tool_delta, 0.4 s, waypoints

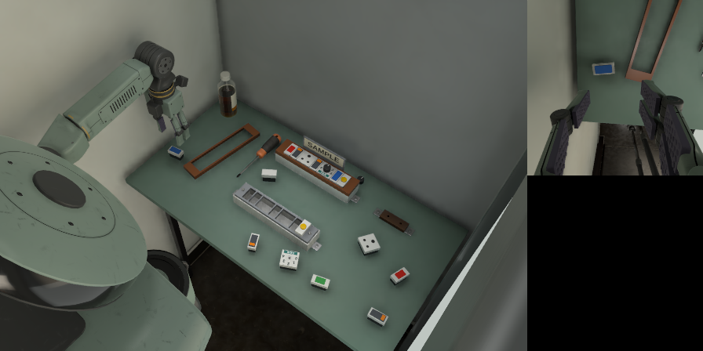R -261 991 899, 0 100 0, 83 0 -55, 62. Base. Camera 1130, -1 80 60, 100 1 0

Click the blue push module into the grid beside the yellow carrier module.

R501478515500500490500 B500500500
